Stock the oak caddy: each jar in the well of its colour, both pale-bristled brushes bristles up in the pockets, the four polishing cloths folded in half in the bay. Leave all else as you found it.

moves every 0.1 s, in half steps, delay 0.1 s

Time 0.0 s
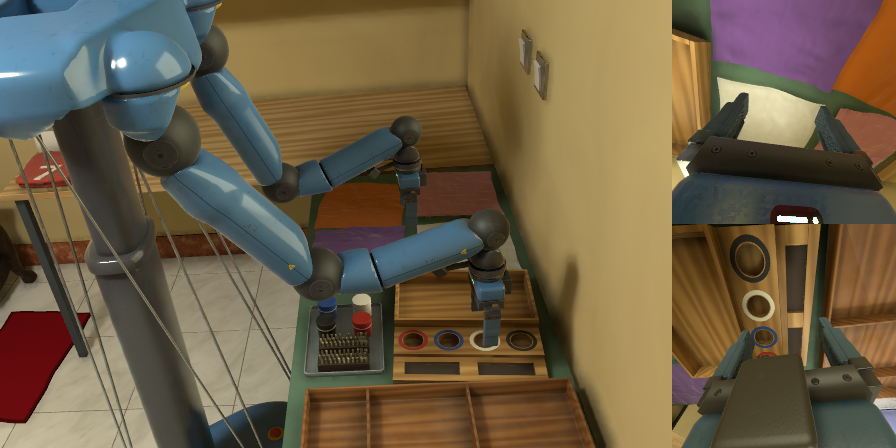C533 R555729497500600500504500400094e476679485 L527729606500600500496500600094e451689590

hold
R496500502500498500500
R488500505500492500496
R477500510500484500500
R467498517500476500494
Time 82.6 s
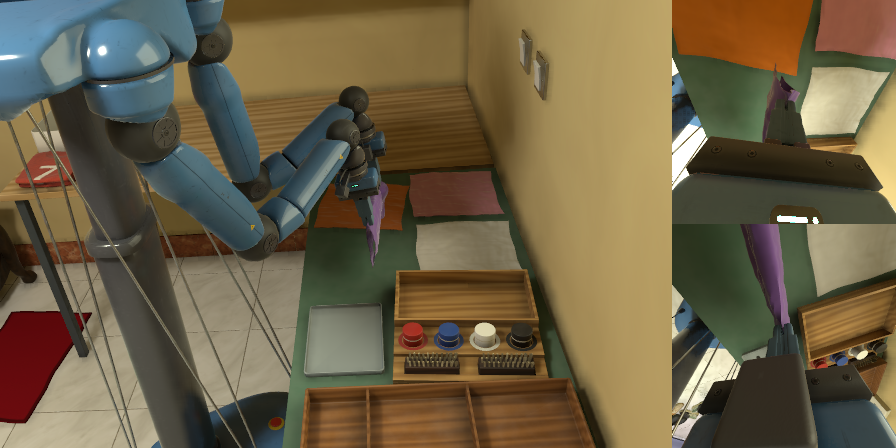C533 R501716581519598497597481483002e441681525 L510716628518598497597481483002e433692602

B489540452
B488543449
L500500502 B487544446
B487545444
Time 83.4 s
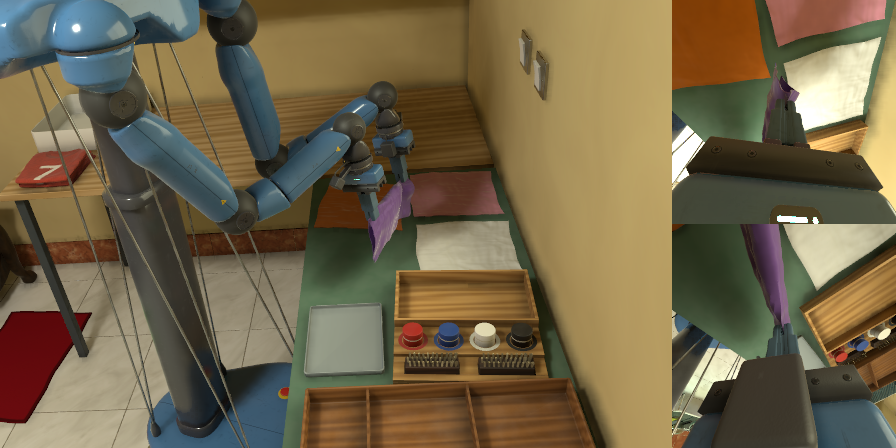C533 R504716585517598491586481453002e429681552 L528716628517598491586481453002e447692628

R500500500 B487544446
B488542449
B489540451
B489537455
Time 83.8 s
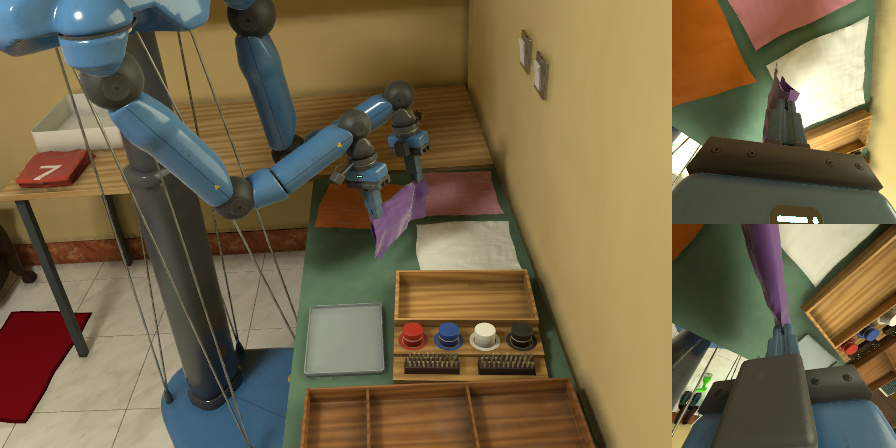C533 R507716588515598488576481438002e427681567 L538716625515598488576481438002e457692638

B490534459
B491530463
B492526468
B493521474
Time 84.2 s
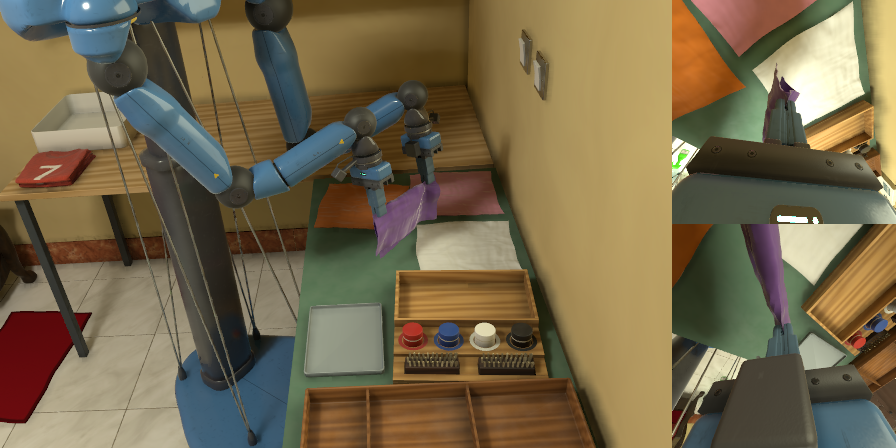C533 R509716589513598486569481430002e427681577 L543716623513598487569481430002e465692645

B494516480
B496512485
B498507491
hold
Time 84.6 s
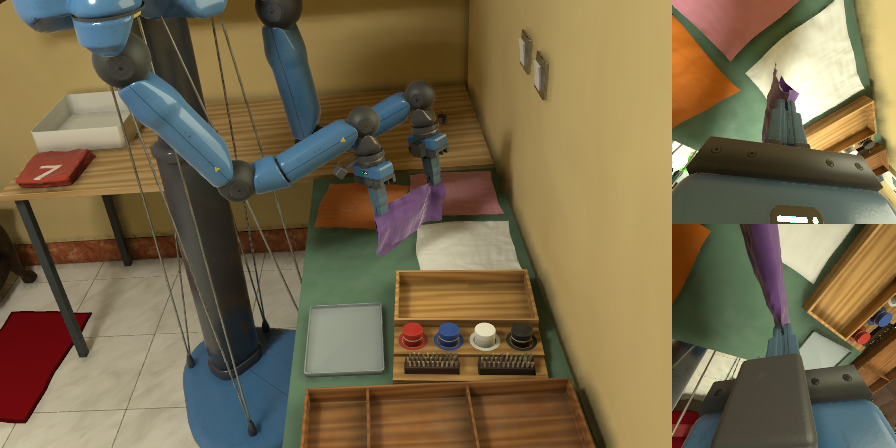C533 R509716589513598485565481427002e427681581 L546716621513598486565481426002e468692647

hold
hold
hold
hold
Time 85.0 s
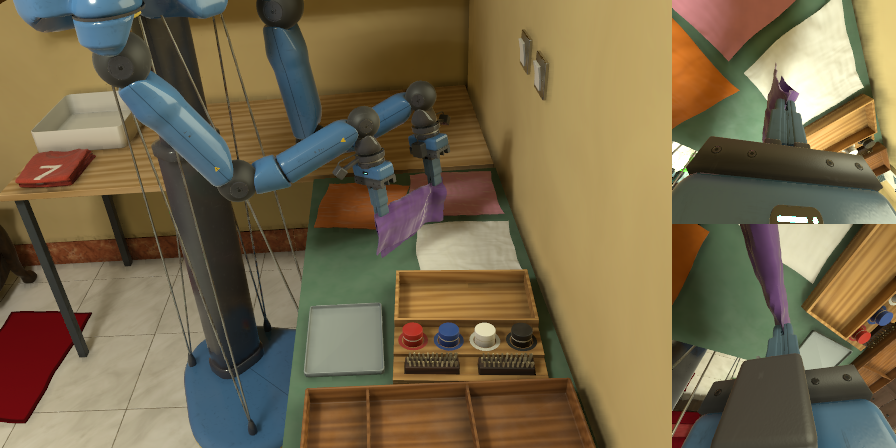C533 R509716589513598486565481426002e427681581 L546716621513598486565481426002e468692647

hold
R502498498500502498500 L504500496500502498500
R501498492500506498500 L507498485500504498500
R503496484500510496500 L514496471502510496500
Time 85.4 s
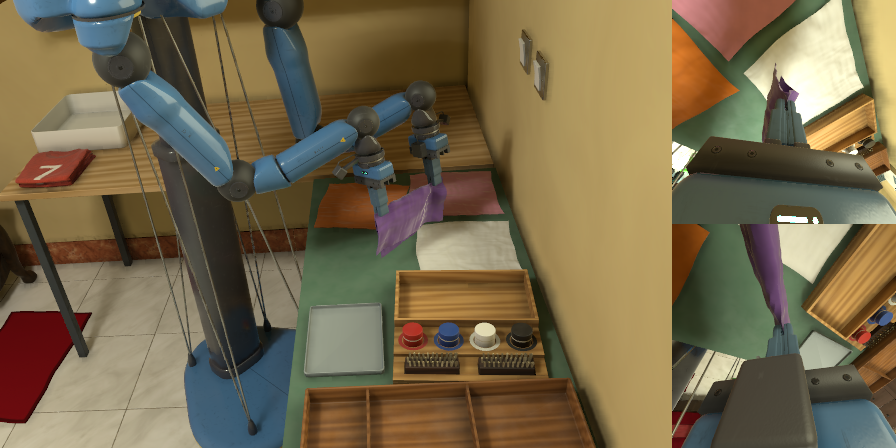C533 R510716588513598485563480425002e427681581 L546716620513598486564481425002e469692647

R506494479501512492500 L521494460501514492500
R508494473501516490500 L526494450499516490500
R510494471499518490500 L529494443499518490500
R512494471499518490500 L529494441499518490500
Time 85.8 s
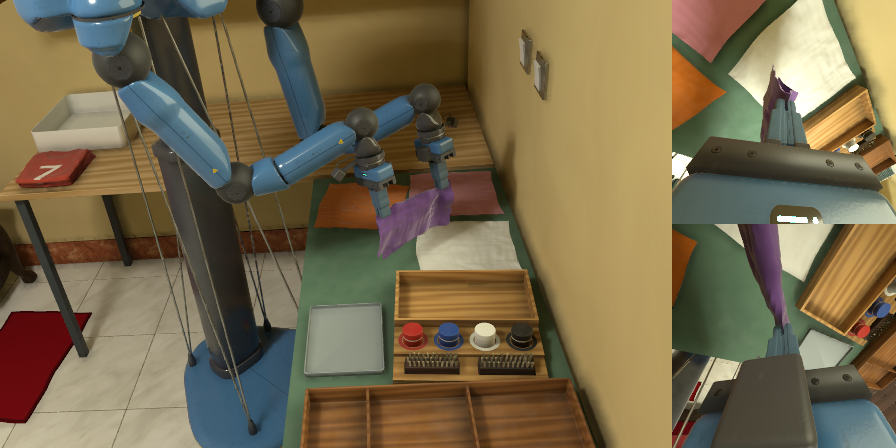C533 R511715583517597484554477419002e426682579 L551715611517597485555478419002e474691644

R511494469499518490500 L529494439497518490500
R511496469497518490500 L527494440497518490500
R511496469497518492500 L525494440499518490500
R511496469499518492500 L525496440499518492500
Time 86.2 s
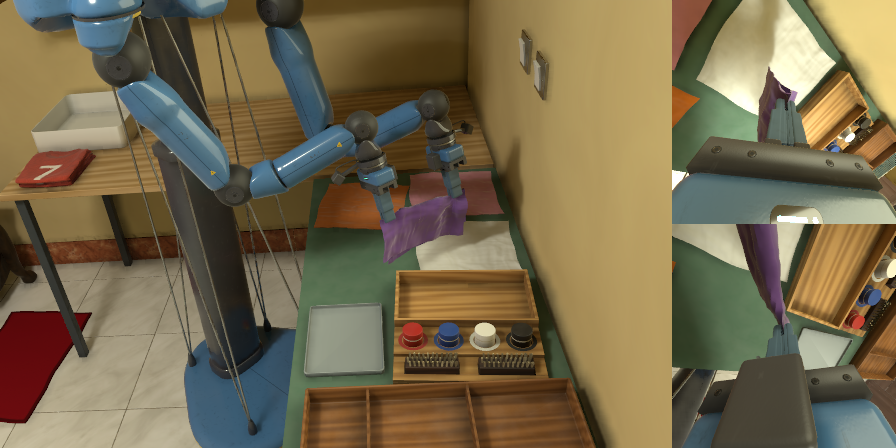C533 R514714577522596480541473413002e426682578 L557714597521596482541474413002e479689639

R511496469499518492500 L525498440497518492500
R511498469500518494500 L525498438497518492500
R514500471500518494500 L525498438498518494500
R516500471498520494500 L525498438500520494500
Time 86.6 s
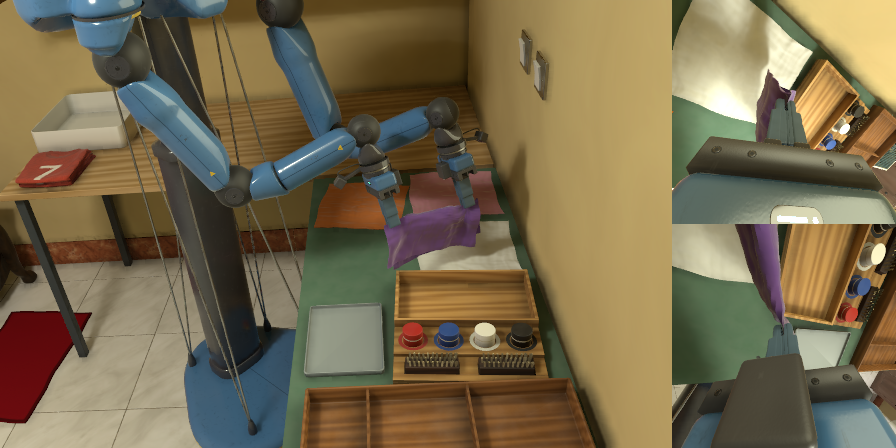C533 R516713570524594477527471408002e427681576 L563713584524594477527471408002e485687633

R518500472498522496500 L525500438500522494500
R518500474500522496500 L525500436498522494500
R520500474500520494500 L525500434498522494500
R520500472500520494500 L525500434500520494500
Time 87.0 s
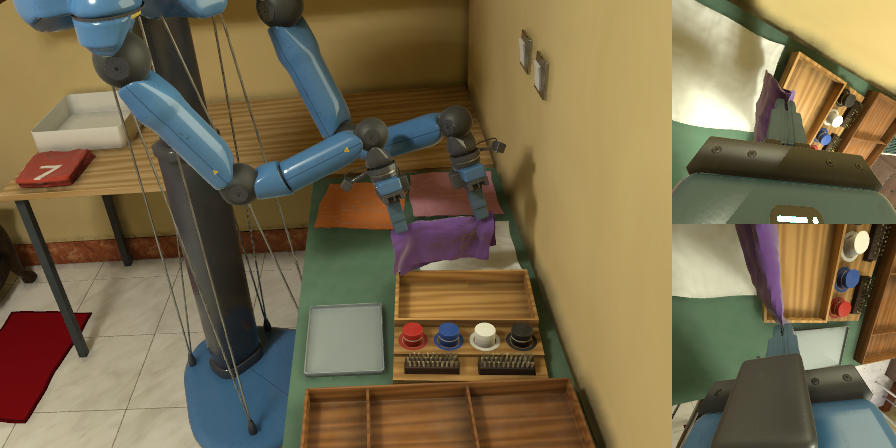C533 R521714564523593472511469405002e431679575 L569714569523593473511470405002e492682627

R518500470500520496500 L523500436500520496500
R517500468498518496500 L519498436498518496500
R517502464498516496500 L517500436498516496500
R513502461498512498500 L513502439498512496500
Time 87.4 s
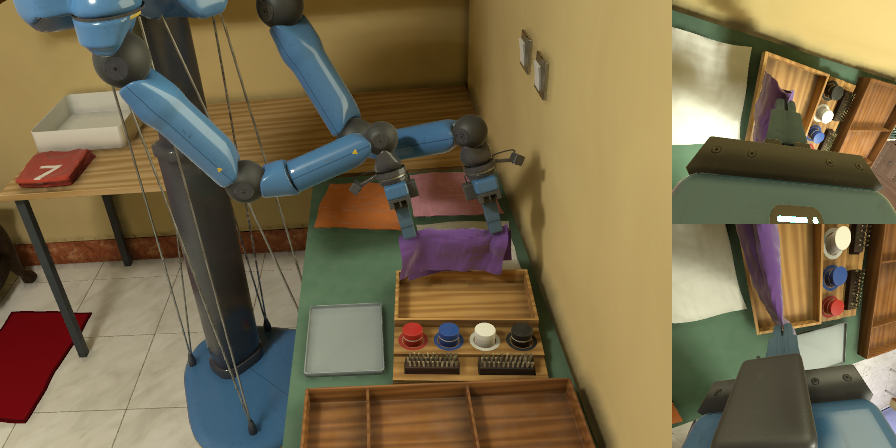C533 R525714556521592468495468405002e435677573 L574714553521593469495469405002e499677619

R508502457498510498500 L509502441498508496500
R504504452 L503504442496506498500
R500510446498502500500 L499510442
R495520442 L495520442
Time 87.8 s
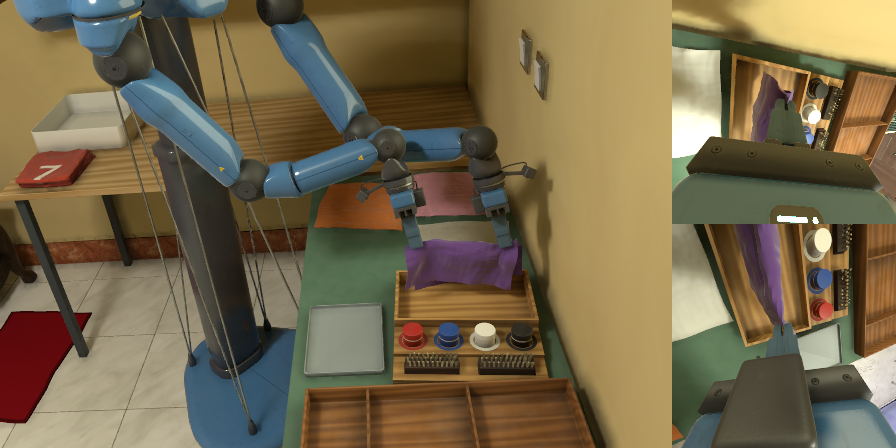C533 R527715547521592466491467406002e436676569 L575715542521592466490468406002e502671612

R493530442496500500500 L493528442498500498500
R492534449 L494532450
R493530460 L497532462498500500500
R496524476 L498522476
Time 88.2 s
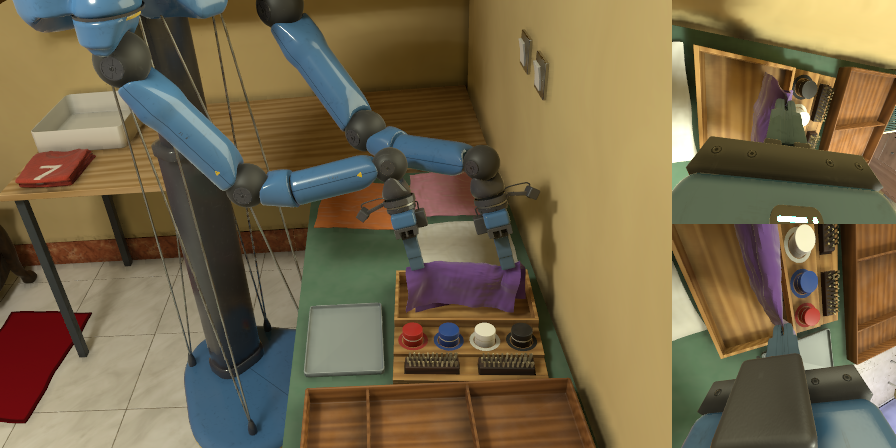C533 R526722535520591464491466407002e435676565 L574722530521591465490467406002e504666605

R497516488 L499514488
R498506496 L500506496
hold
hold
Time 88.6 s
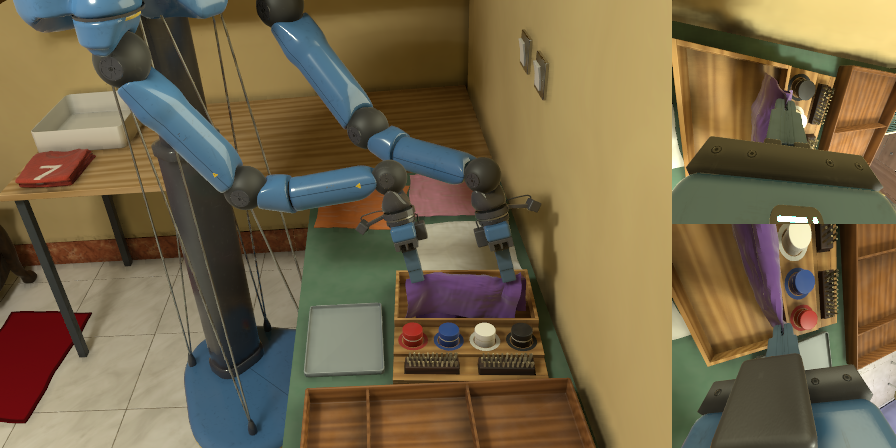C533 R525725532520591464491465407002e434677565 L573725528521591465490466406002e504665604

L500500500
R500500500
hold
hold
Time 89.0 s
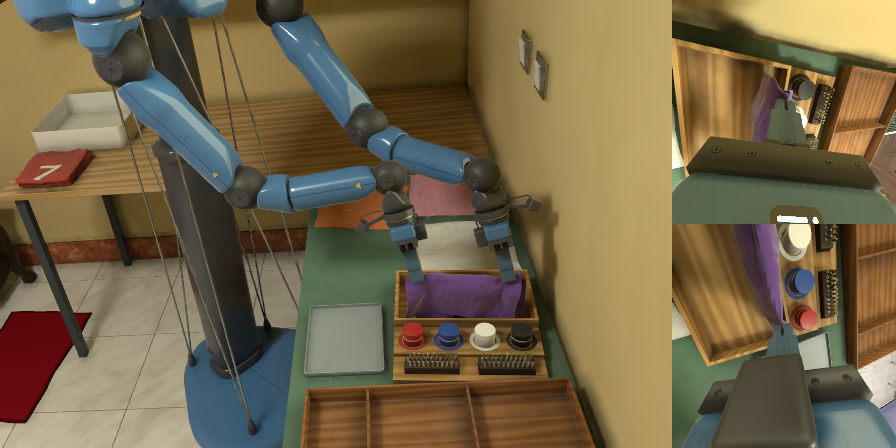C533 R525725532520591464491465407002e434677565 L573725527521591465490466406002e504665604

hold
hold
hold
hold
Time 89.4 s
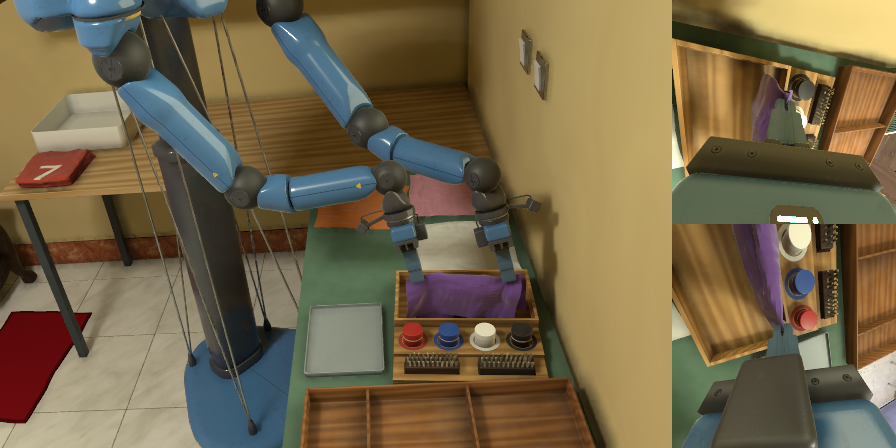C533 R525725532520591464491465407002e434677565 L573725528521591465490466406002e504665604

hold
hold
hold
hold
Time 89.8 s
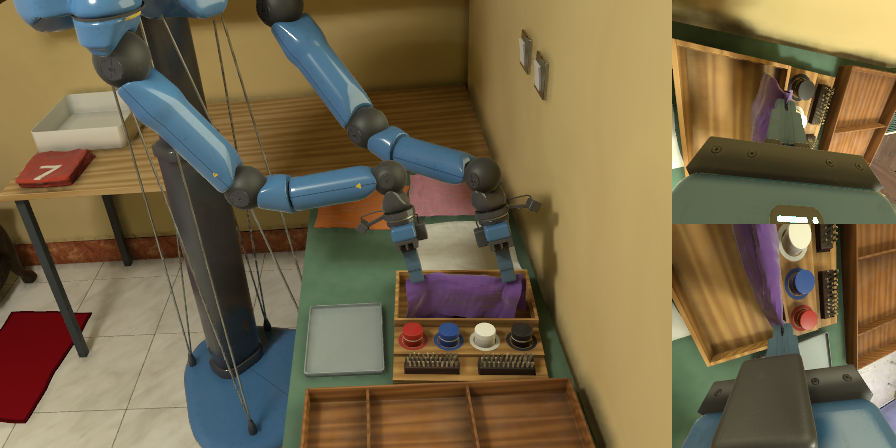C533 R525725532520591464491465407002e434677565 L573725528521591465490466406002e504665604

R498494498 L500496498
R498490496 L500490496
R497488492 L499486490
R499486486 L499486484
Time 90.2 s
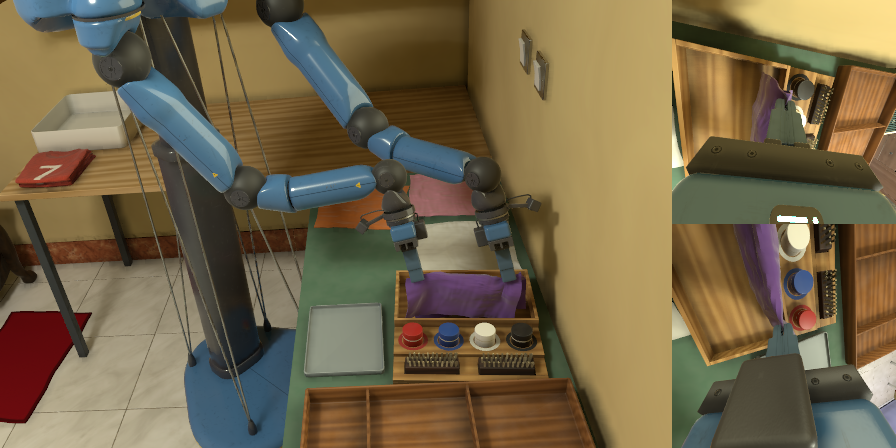C533 R525723531520591464491465407002e434677564 L573723527520591465490466406002e505664603

R498490478 L498490478
R496500472 L496500474
R497512484 L499512486
R500522502 L500520502
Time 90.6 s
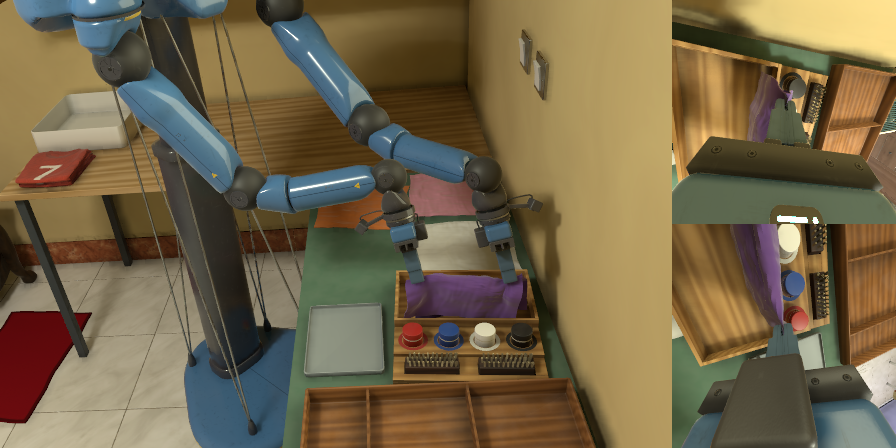C533 R525722527520591464491465407002e434676562 L573722522521591465490466406002e506661600

R501524516 L501524514
R502520522 L502522522
R500516526 L502516526
R500514528 L502514528
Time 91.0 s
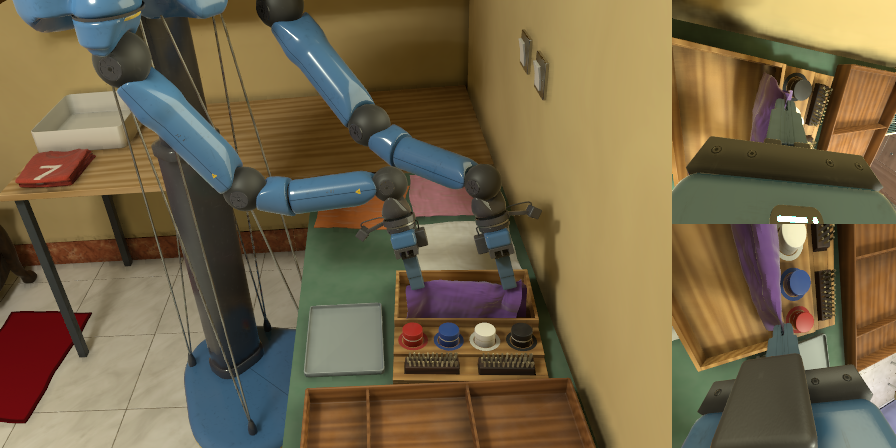C533 R525727530520591464491465407002e434677564 L573727526521591465490466406002e505663603

R502514528 L502514528
R502514530 L504514528
R502514528 L504516528
R502516526502500500500 L504516526
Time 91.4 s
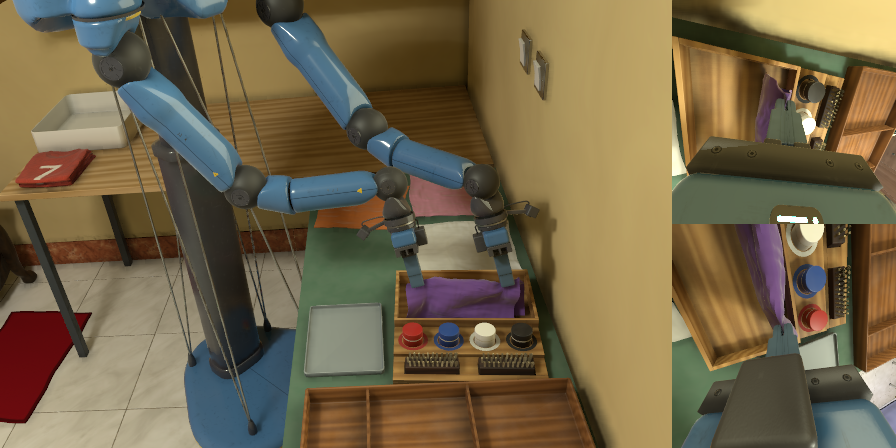C533 R526731537520591464491465407002e434677567 L574731532521591465490466406002e504667607

R502518526 L502518526
R502518526 L502518526502500498500
R502518524502500500500 L502518524
R502518524 L502520522502500500500
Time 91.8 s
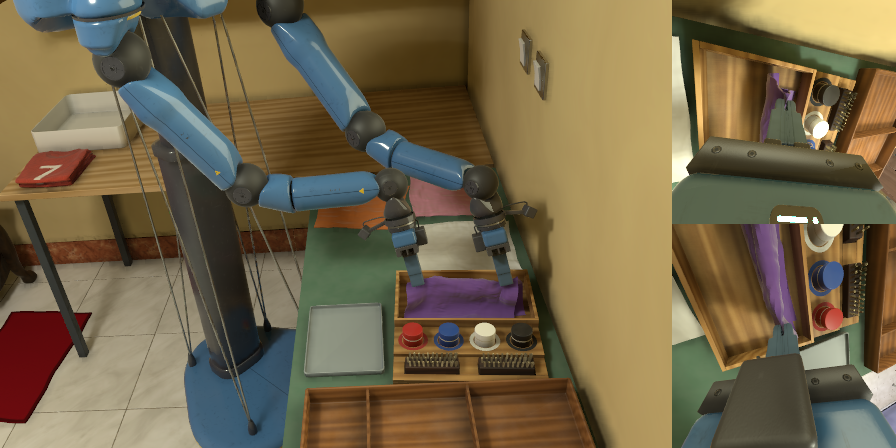C533 R526735542520591465491466406002e435677568 L574735537521591466490467406002e502670610

R502520524502500500500 L502520522
R502520524502500498500 L502520524502500500500
R500520524 L504520524
R500520522504500500500 L502520524504500500500
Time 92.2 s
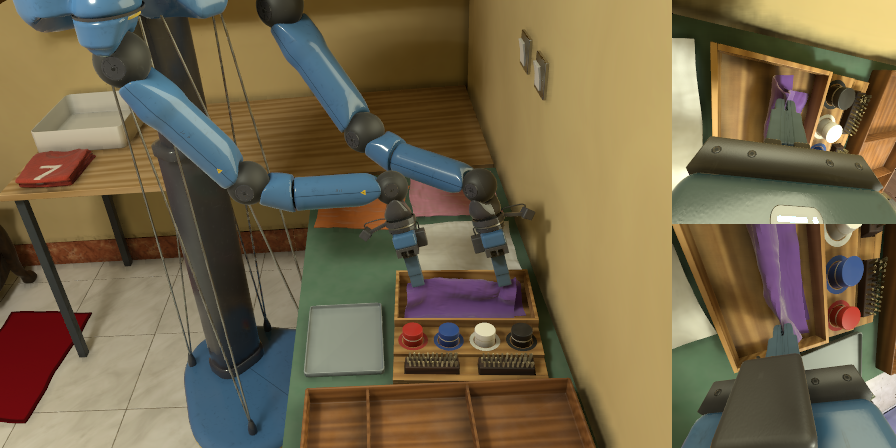C533 R527739547521592466490467406002e435676570 L575739542521592467490468406002e502672613

R502520522 L502520522
R502522522504500500500 L504522520504500498500
R502522520504500500500 L502524520504500498500
R502522520504500500500 L502522520504500500500
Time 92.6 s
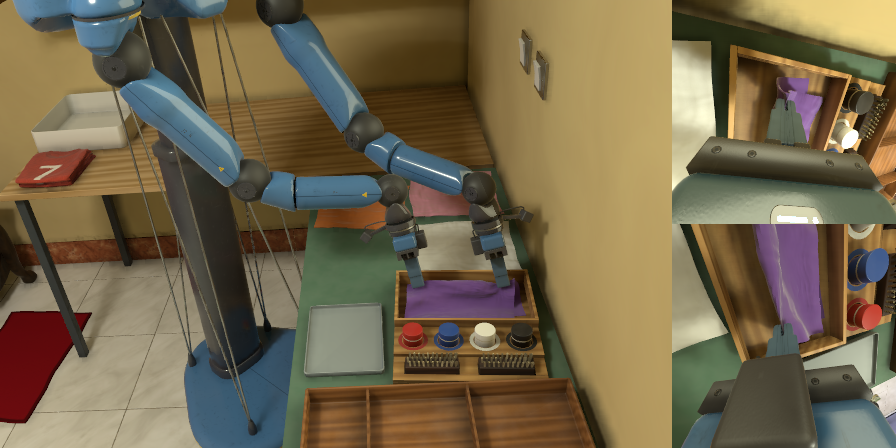C533 R527744552521593469490470405002e436676571 L575744547521593469490471405002e502673614

R501520518504500500500 L503520518504500500500
R499516514506500500500 L503518516504500500500
R499512510 L501512510504500500500
R499508506 L500506504
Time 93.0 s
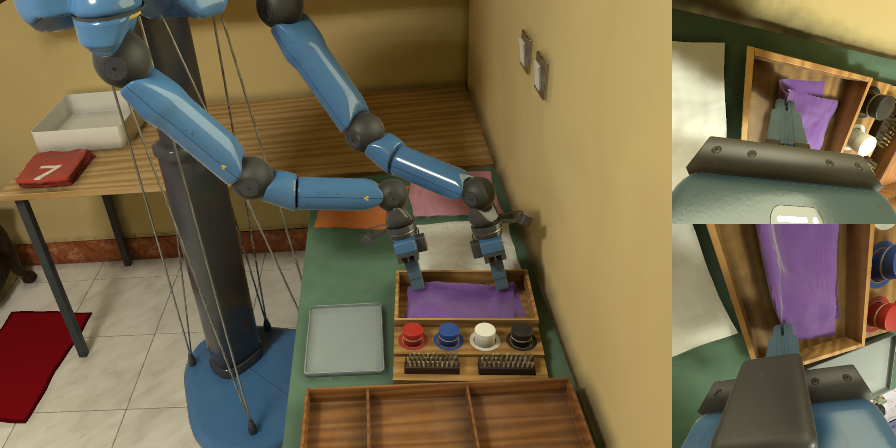C533 R528748556521594472490473404002e437675572 L576749551521594472490474404002e503672615

L500502502502500498500
R500500500
hold
L500500500
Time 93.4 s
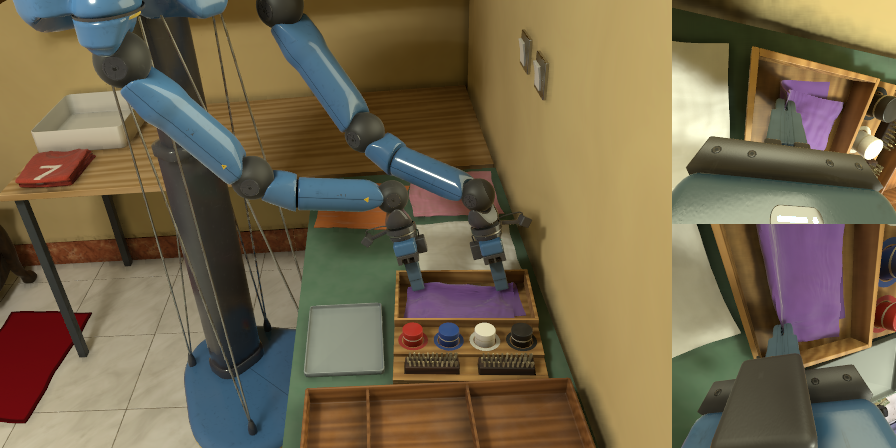C533 R528749556521594472491474404002e438675572 L576749551522594473490475404002e502673615

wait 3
R498498500
hold
R498500500
hold
hold
L500500500500500500514
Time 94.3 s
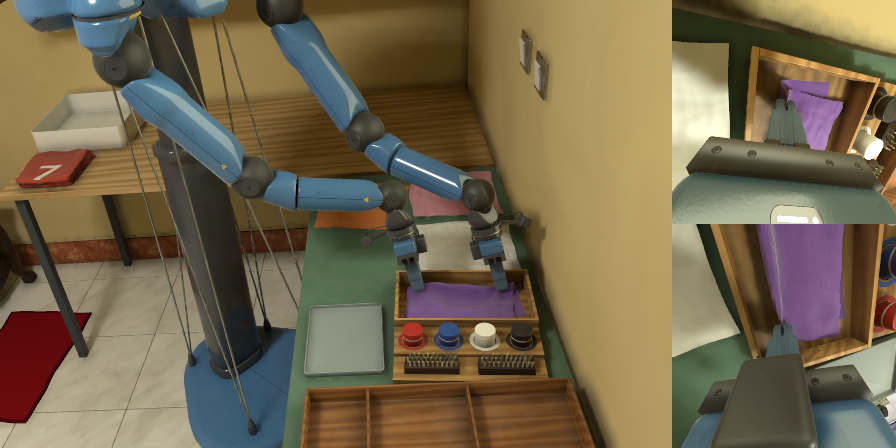C533 R528749556521594472491474404002e437675572 L576749551522594473490475404002e502673615

hold
hold
hold
hold
hold
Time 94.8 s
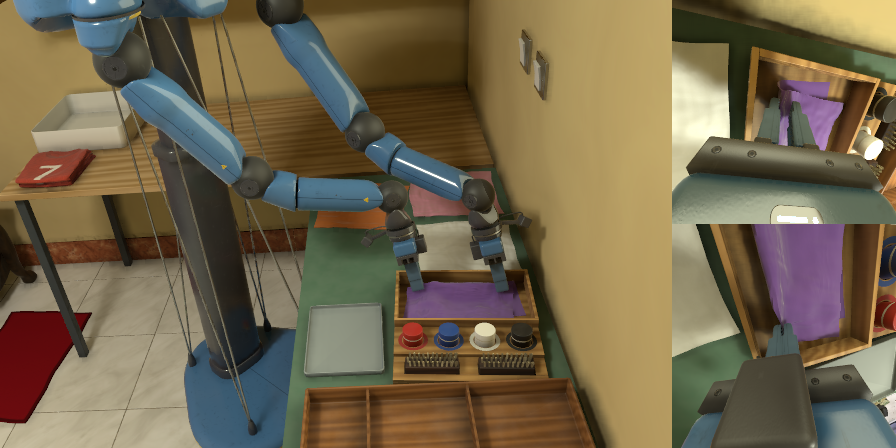C533 R527749556521594472491474404002e437675572 L576749551522594473490475404016e503672615

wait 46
L500488502
L500476504502498500497
L498470504506498500500
L498470500512500497490
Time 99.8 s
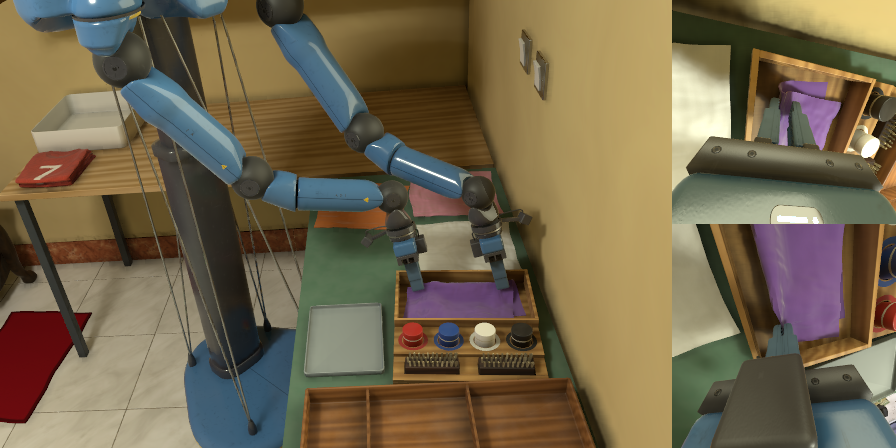C533 R528749556521594472491474404002e437675572 L576746552522594474491476403016e501673615

L497484482516500495500
L495498466520500494495
L493506464518500495500
R500500498502500500500 L496504470510500495500
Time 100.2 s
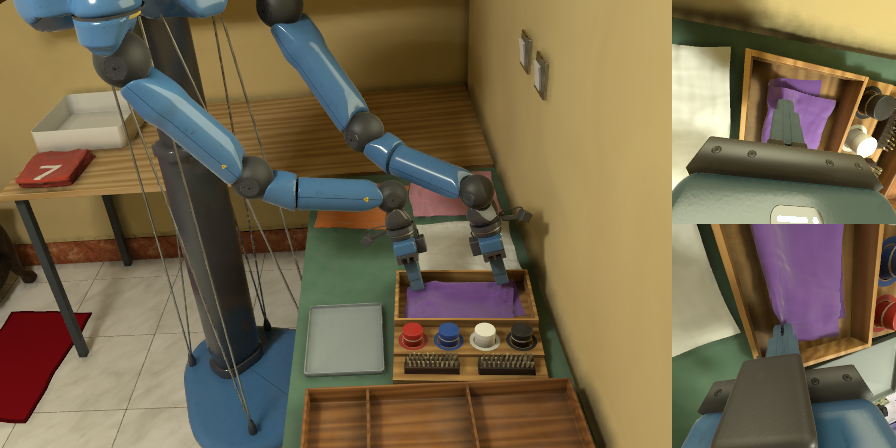C533 R527749556521594472490473404002e437675572 L575743547526596486490488401000e503668607

L497502484504500498500
hold
hold
hold
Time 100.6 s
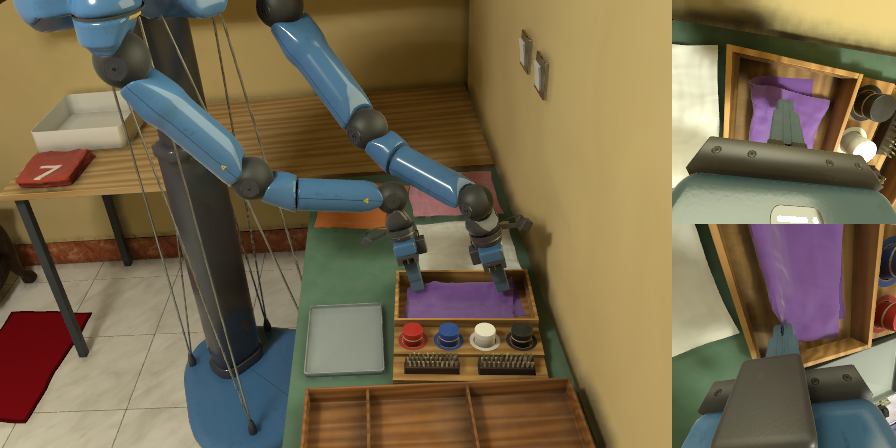C533 R527749556521594473491474404002e437675572 L575744544527596489490492401000e504665604

hold
hold
L502512496494500502500
L501522492490500505500
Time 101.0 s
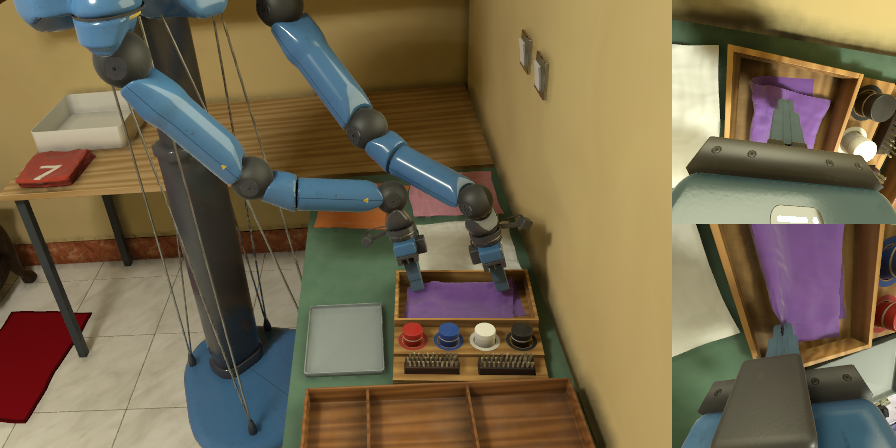C533 R527749556521594473491474404002e437675572 L575744544527596488490491401000e504665604

L502524496488500505500
L502524498490500503500
L500522500494500500500
L500514500
